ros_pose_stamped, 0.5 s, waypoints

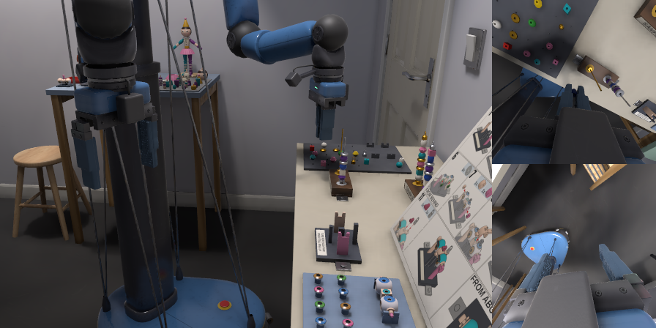R 373 -410 167, 0 0 -100, 0 -100 0, 94. L 442 100 109, 0 0 -100, 77 -63 0, 11. Base. Camera 887 -777 403, -57 74 -36, 80 61 -1
right_pose: {position: {x: 0.3729, y: -0.4101, z: 0.1674}, orientation: {x: 1.000, y: 0.000, z: 0.000, w: 0.000}}
right_gripper: {position: 0.0940}
left_pose: {position: {x: 0.4425, y: 0.0996, z: 0.1087}, orientation: {x: -0.904, y: -0.427, z: 0.000, w: 0.001}}
left_gripper: {position: 0.0105}
base: {forward: 0.0000, left: 0.0000, turn_left: 0.000}

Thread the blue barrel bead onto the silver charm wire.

right_pose: {position: {x: 0.3726, y: -0.4100, z: 0.1677}, orientation: {x: 1.000, y: 0.000, z: 0.000, w: 0.000}}
left_pose: {position: {x: 0.5132, y: 0.0504, z: 0.1549}, orientation: {x: -0.904, y: -0.427, z: 0.001, w: 0.000}}
left_gripper: {position: 0.0000}
base: {forward: 0.0000, left: -0.0001, turn_left: 0.000}
